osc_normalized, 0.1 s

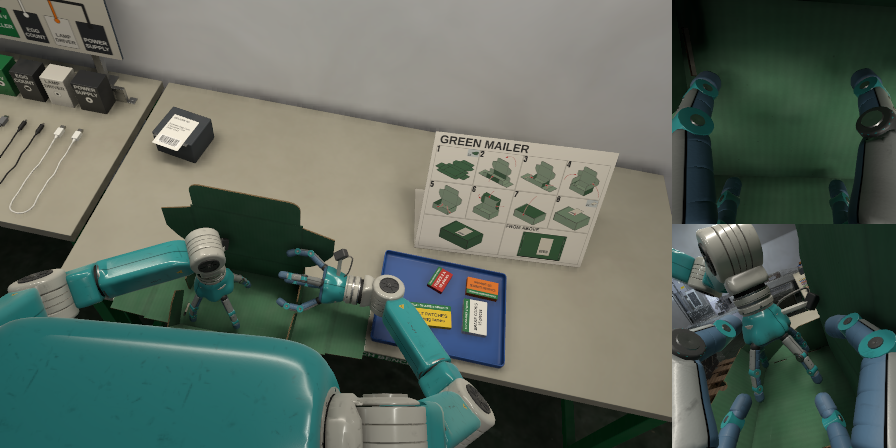R 415 -109 983, 11 99 0, 41 -5 -91, 86, tips 0 -51 123, 50 0 123, 0 49 123, -51 0 123. L 396 42 881, 0 -1 -100, 66 -75 1, 126, tips 0 72 123, 70 0 125, 0 -67 125, -70 0 124. Base. Camera -133 -191 1983, 57 -1 -82, 7 -100 6

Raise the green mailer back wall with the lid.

[0.000, 0.000, 0.000, 0.000, 0.000, 0.000, -0.57, 0.000, 0.000, 0.000, 0.000, 0.000, 0.000, 0.000, 0.000, 0.000, 0.000, 0.000, 0.000, -0.038, -0.010, 0.089, -0.074, -0.013, -0.085, -1.00, 0.000, 0.000, 0.000, 0.010, 0.000, -0.005, 0.000, -0.018, -0.006, -0.008, 0.000, -0.004, 0.000, 0.000, 0.000]
